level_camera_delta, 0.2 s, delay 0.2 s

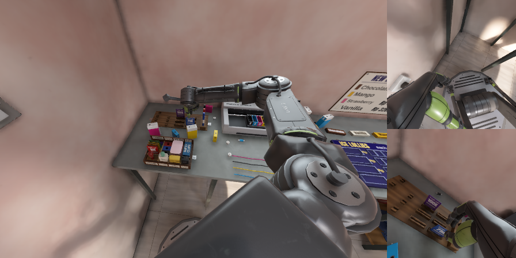R -24 492 561, -1 100 4, 12 -4 99, 13, tips 15 33 124, 24 61 125, 7 61 125, -10 40 66, -22 39 59. L -206 783 -106, 67 74 -4, 53 -52 -67, 96, tips 15 12 123, 21 -106 124, 4 -106 125, -13 -107 122, -28 -104 102. Base. Head -33 48. Camera 1415, 0 74 67, 100 0 0

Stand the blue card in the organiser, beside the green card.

R505500505500501500500t500500500i500500500m500500500r500500500l500500500 L500500500 B500500500
